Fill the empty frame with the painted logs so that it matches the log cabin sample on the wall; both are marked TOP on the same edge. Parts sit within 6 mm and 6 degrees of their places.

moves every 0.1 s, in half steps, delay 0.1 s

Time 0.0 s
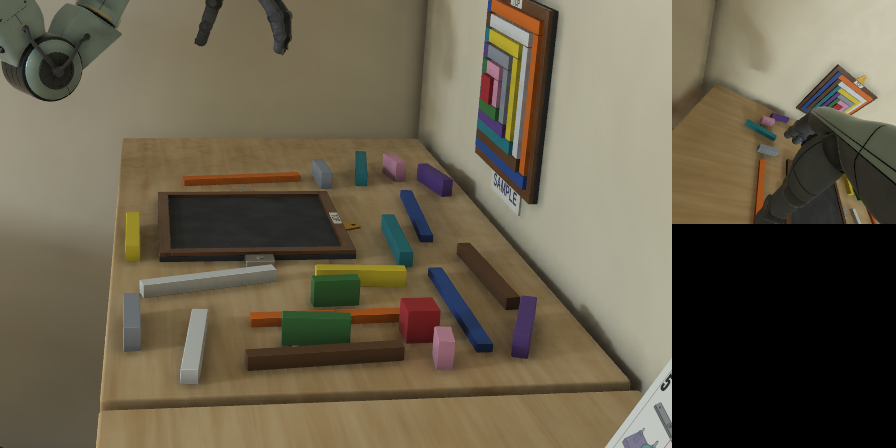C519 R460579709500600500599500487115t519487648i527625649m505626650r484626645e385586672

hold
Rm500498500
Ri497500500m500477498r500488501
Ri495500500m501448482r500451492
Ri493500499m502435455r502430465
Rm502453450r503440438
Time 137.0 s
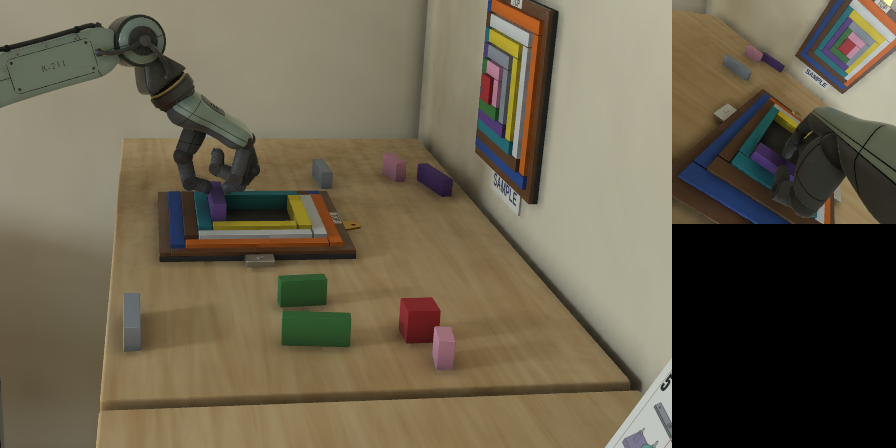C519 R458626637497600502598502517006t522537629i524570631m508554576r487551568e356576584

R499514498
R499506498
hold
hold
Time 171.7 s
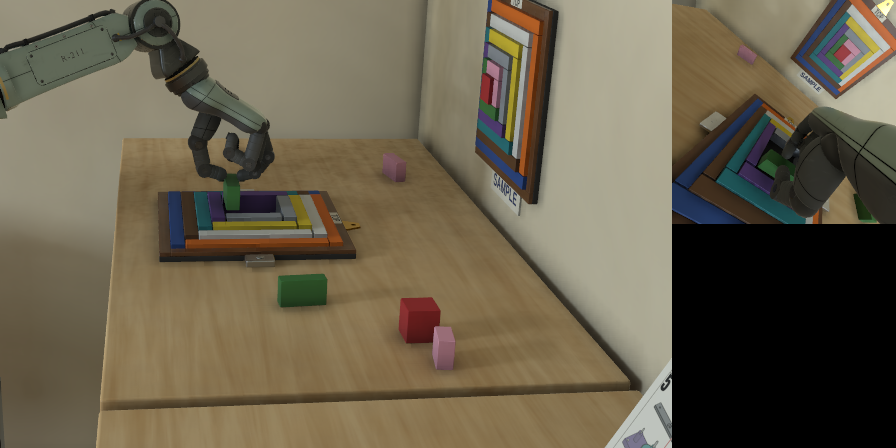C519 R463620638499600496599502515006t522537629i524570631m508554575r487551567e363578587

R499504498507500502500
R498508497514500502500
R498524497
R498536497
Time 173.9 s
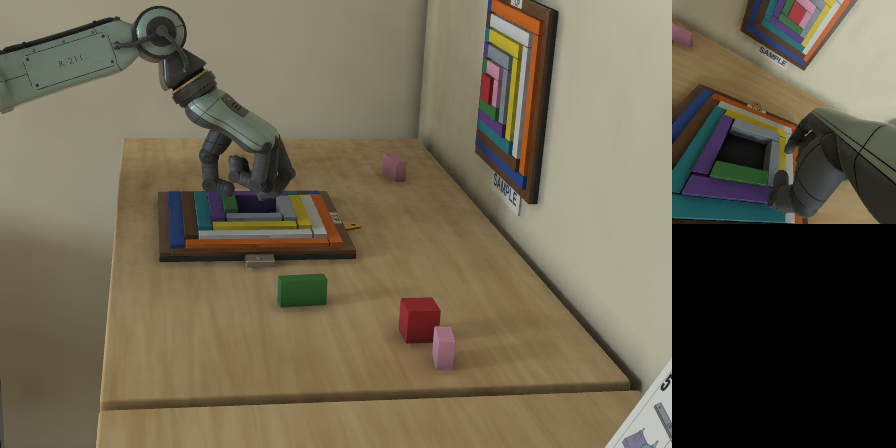C519 R469621623499600503599502483018t522530629i523581631m508553584r487549575e360578590

R539500414497554500500
R539500414496554501500i500500499r500500501
R538500413496552501500
R538500413496552501500
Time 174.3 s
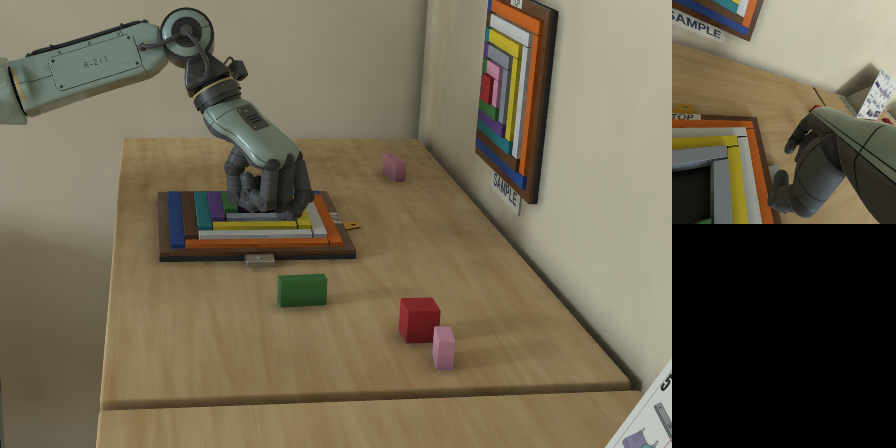C519 R479621601499600503581502442017t522531629i523581631m508552589r487548579e368580596

R539500414497554500500
R539502414496554498500
R537504416496552501500
R535504422496546501500
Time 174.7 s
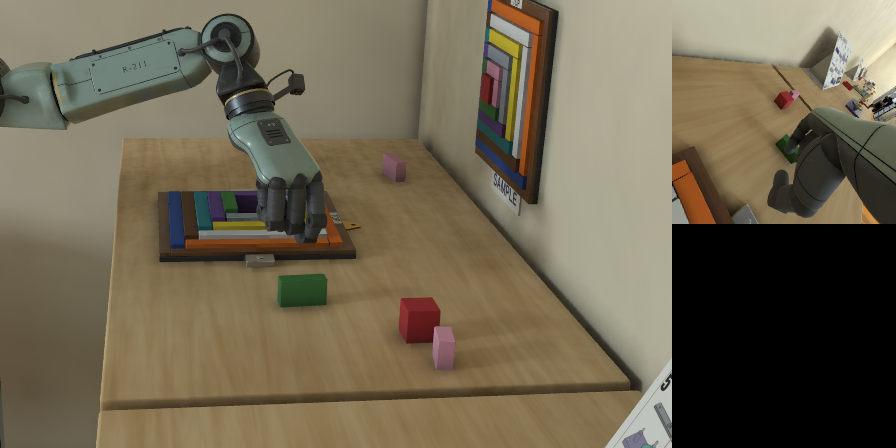C519 R487622582501600502552502414017t522531629i523581630m508552589r487548580e381581599

R530506433496540501500
R523510451497530502500
R515510467497520500500
R507506482497512500500
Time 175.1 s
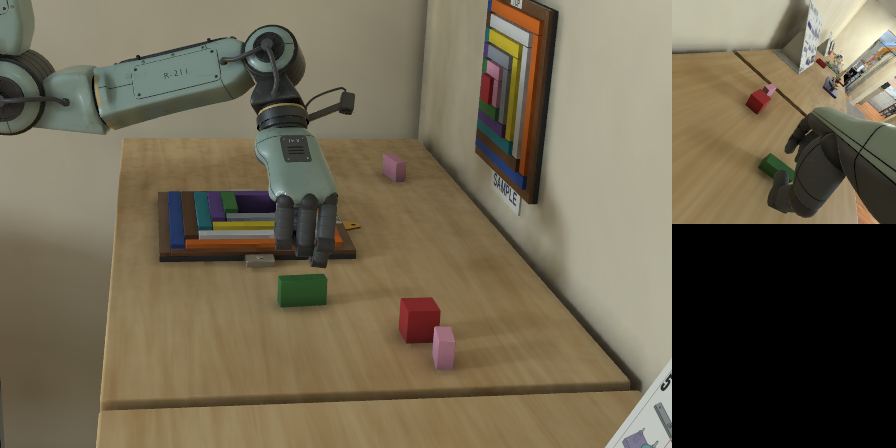C519 R493623569500600501527501404017t522531629i523581630m508552589r487548580e395580599

hold
hold
hold
R498514501t500502500i500499500
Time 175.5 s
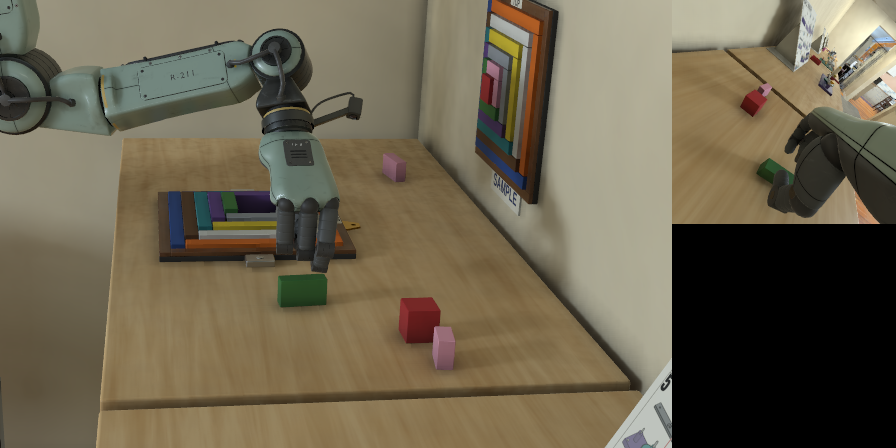C519 R494624567500600500523500403017t522531629i523581630m508552589r487548580e397579599

R498526501t500505500i500495500
R498524501
R501518502i500495500
R500514500t500502500i500495500
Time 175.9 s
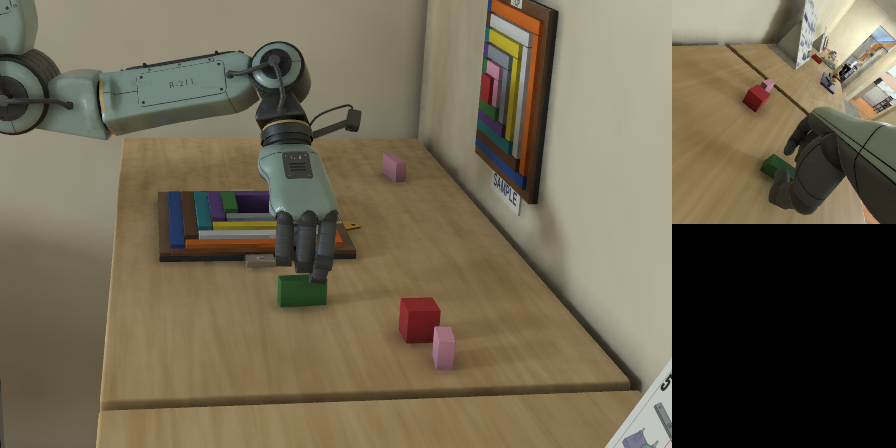C519 R493628568500600500524500403011t522535629i523577630m508552589r487548580e396580599

R500506500i500495500
R500502500t500502500i500495500
Rt500503500i500495500
Rt500503500i500495500
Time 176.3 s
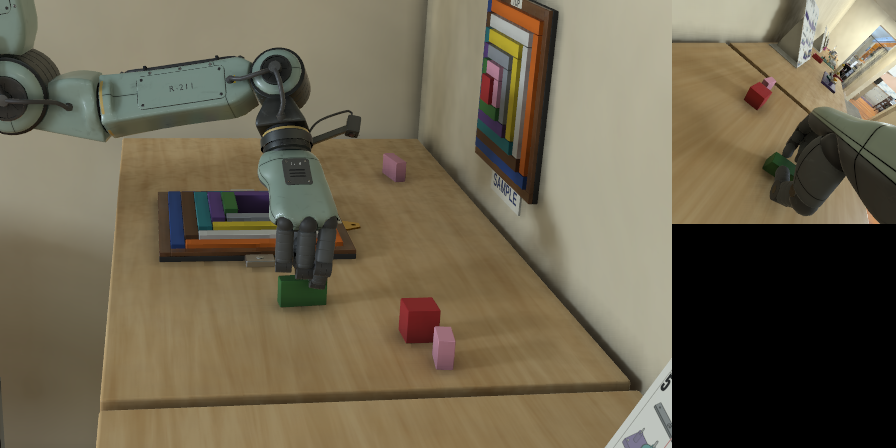C519 R493630568500600500524500403006t522537629i524572631m508552589r487548580e396580599

Rt500499499i500499499
Rt501502498i501497498m500500499r500500499
Rm500500496r500500497
Rt501504499i501497499r500500496
Rt500505498i500495498m500500496
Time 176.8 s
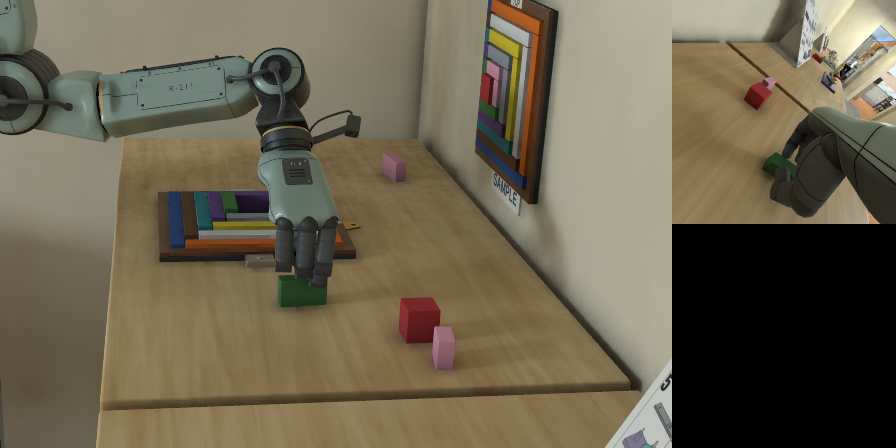C519 R493630568500600500524500403005t522537629i524571630m508552589r487548579e396580599

Rt500506498m500500496r500500497
Ri501494498m500500496r500500497
R500492500t501507497i501493497m500500496r500500497
R500484500500498500500m500500496r500501497
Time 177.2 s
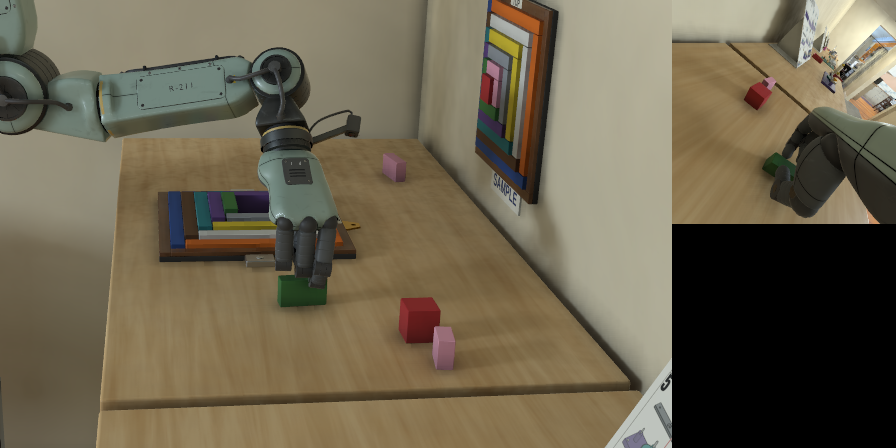C519 R493630568500600500524500403005t522537629i524571631m508553582r487549574e396580599

R499468506500492500500t501508497i501492496r500501497
R495456514500484500500m500501497r500501497
R492458526500470500500
R489466535500460500500m500501498r500501498
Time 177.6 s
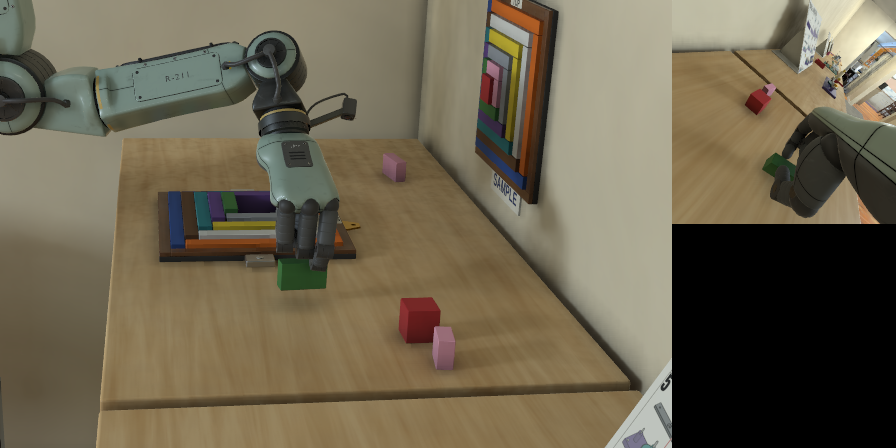C519 R493623569500600500530500405005t522537629i524570631m508553578r487550570e395580599

R486474542500454500500
R485480543500450500500
R485486543502448499500r499501499
R487490544503448500500
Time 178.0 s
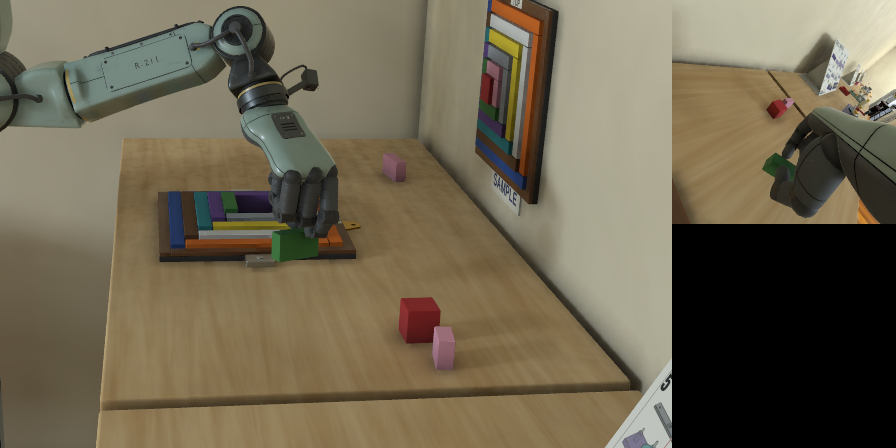C519 R490617578500600499561499420006t522537629i524570631m508554576r487551569e385581599

R486494545503450500500
R486496545502450499500
R486498545502448499500
R487500544502448499500
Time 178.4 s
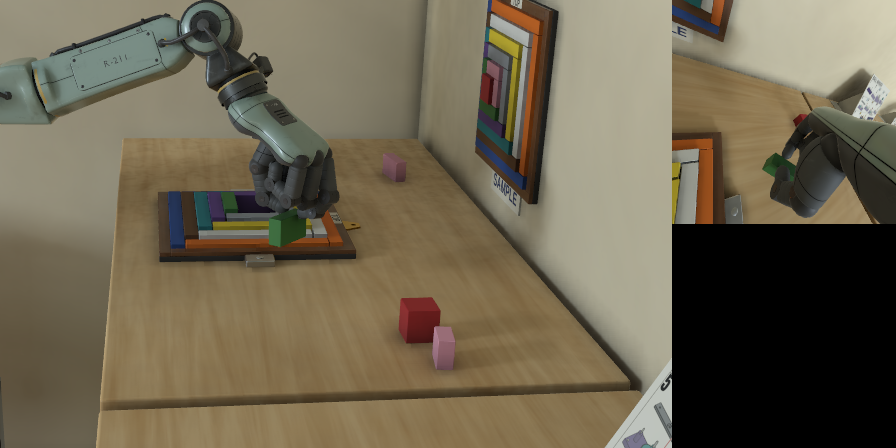C519 R487615588500600500587500450006t522537629i524570631m508554576r486551568e375580599

R487502544502448499500
R486502545501450502500
R486500545501450502500
R486500545503448500500
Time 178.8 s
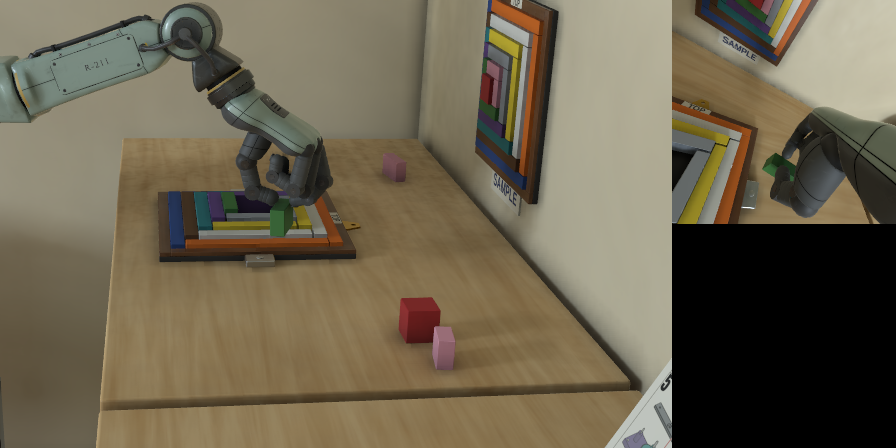C519 R484615598500600499599500488006t522537629i524570631m508554576r486551568e370580599

R486500545503448500500
R486502545503448500500
R486502545503448500500
R487502544501450502500
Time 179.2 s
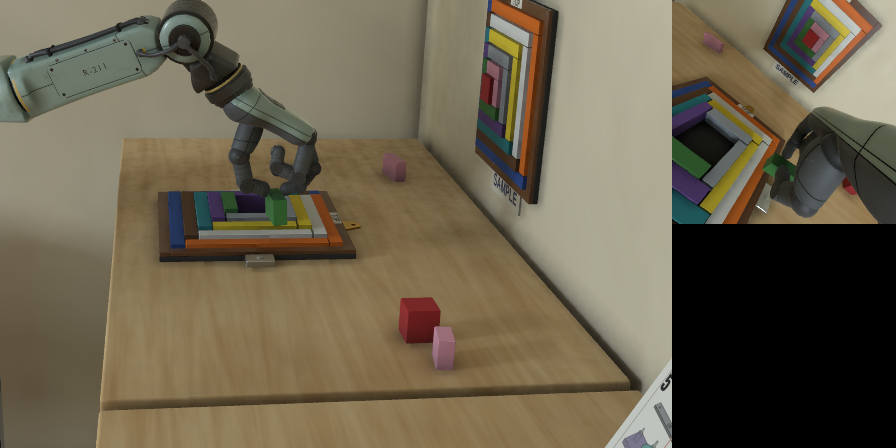C519 R480615608500600499596500528006t522537629i524570631m508554576r486551568e370580600

R487500544501450502500
R486500545503448500500
R486502545503448500500
R486502545501448502500
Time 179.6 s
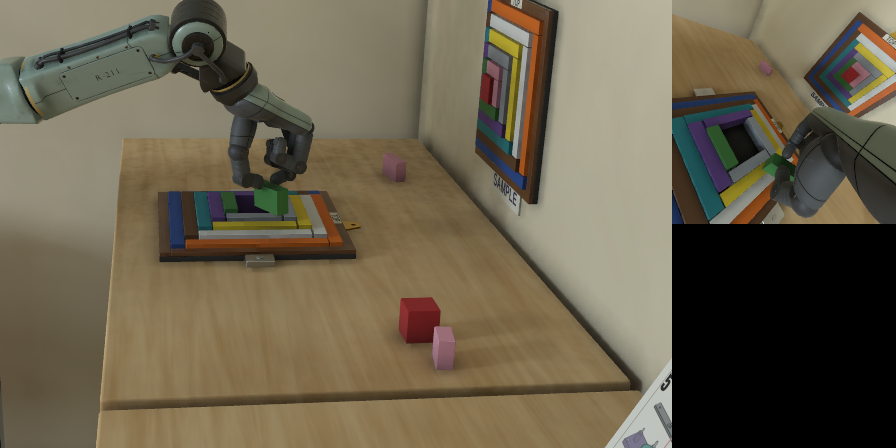C519 R477615618501600499578500562006t522537629i524570631m508554576r486551568e373580599

R487500547501448502500
R487500547501448502500
R487500544502448503500
R487500544501448504500
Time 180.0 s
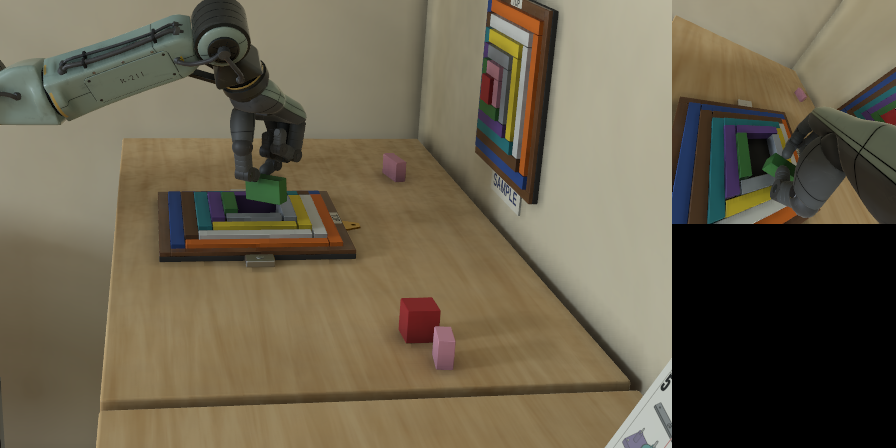C519 R474615629502600500547500588006t522537629i524570631m508554576r486551568e381581599

R486502545500448503500
R486502545501450502500
R488502541501454502500
R490502534501460502500
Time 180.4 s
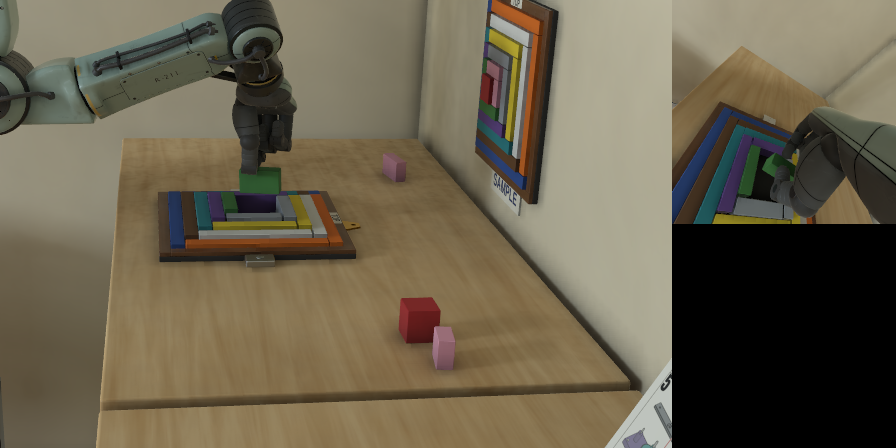C519 R471615638501600500510500600006t522537629i524570631m508554576r486551568e390580600

R492502526501470502500
R496500518501480502500
R497500510501490502500
hold
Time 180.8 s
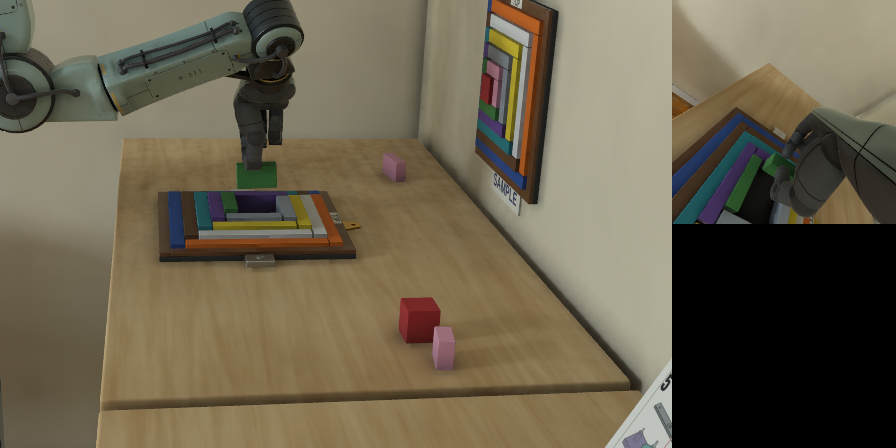C519 R469616645501600500486500599006t522537629i524570631m508554576r486551568e396580601

hold
hold
R503510500495500504500
R504518499490500507500
R503518500
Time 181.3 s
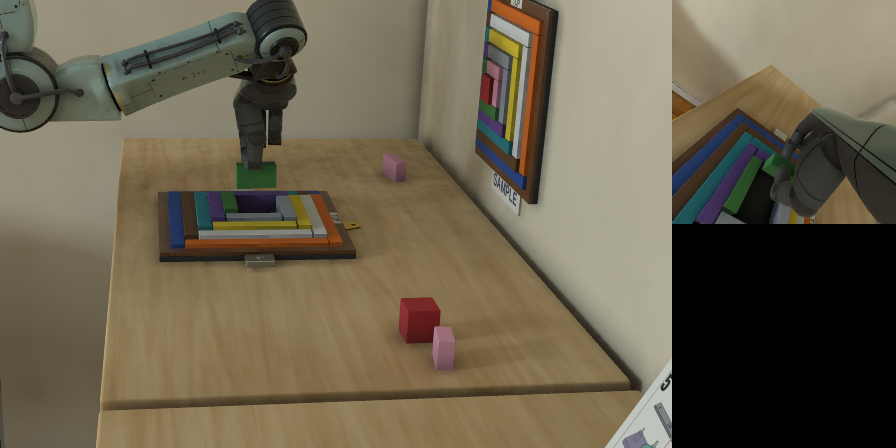C519 R469616645499600499484501599006t522537629i524570631m508554576r486551568e397579602

R500512500
R497506500
R497504500
R498508501
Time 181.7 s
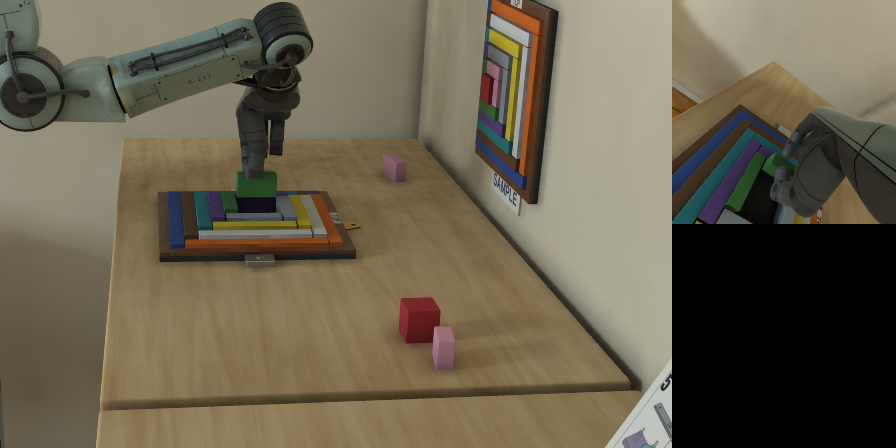C519 R469619645497600496484503599006t522537629i524570631m508554576r486551568e398579602

R500516503
R498528504
R498538504
R498530501
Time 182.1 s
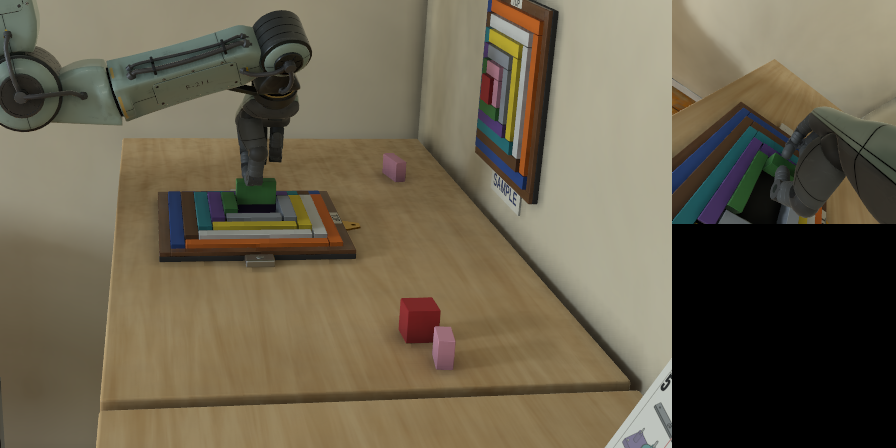C519 R469623645497600496484503599006t522537629i524570631m508554576r486551568e397579602

R500516500
hold
hold
R500502500t501506498i501495498
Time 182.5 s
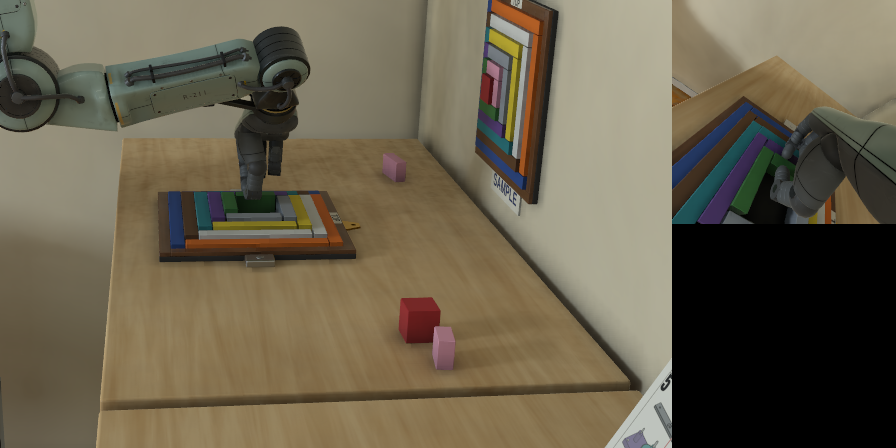C519 R469628645497600496484503599006t522537629i524570631m508554576r486551568e397579602

Rt500502499i500498499
Rt500499500i500501500
R501500502
R501490502t500498500i500502500
R501480502500502500500
R511476512500508500500t500497500i499506500m500499504r500499504
R524474527500516500500t500495500i499508500m500500507r500499506
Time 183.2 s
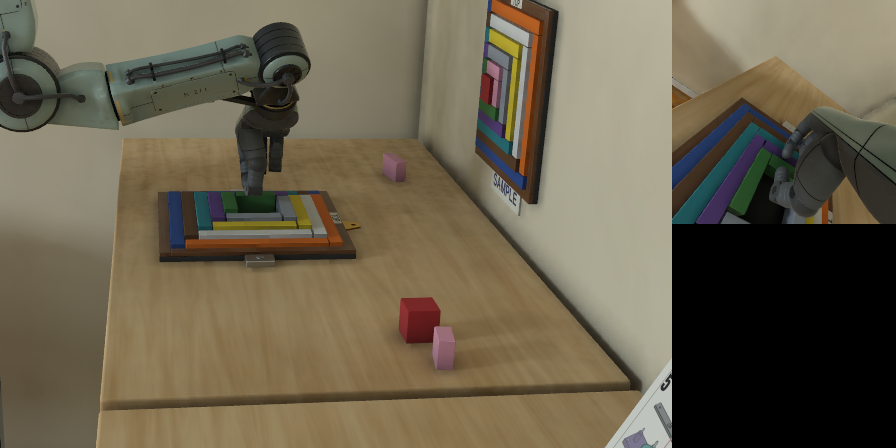C519 R469626646497600496485503599009t522535629i524572631m508554576r486551568e397579602

R543480548500528500500t500494501i499509500m500500507r501499506
R557488565502538499500t500497500m500500507r501499506
R566494573502544499500m500499506r501499505
R571496580502548496500m500499505r500499505
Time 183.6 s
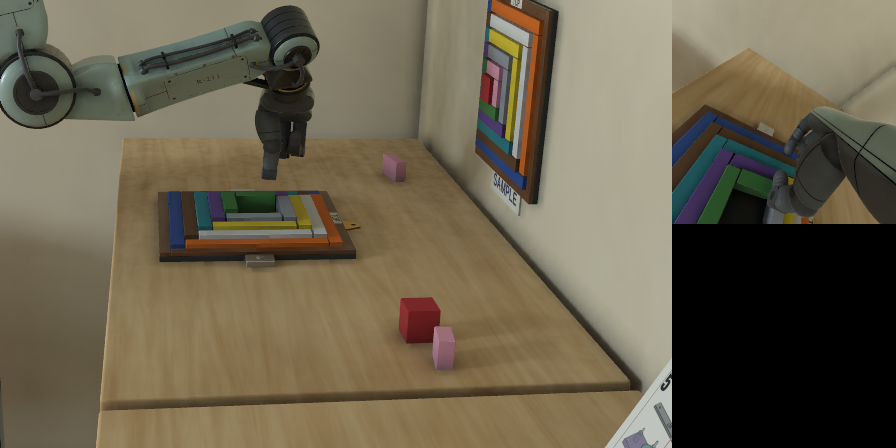C519 R478621656496600497505504600019t522530630i523581631m508553584r487550575e402578604

R573498583502550496500t500501499r500499503
R572498581502550496500
R572498581502550496500m500500501
R573500583501548494500
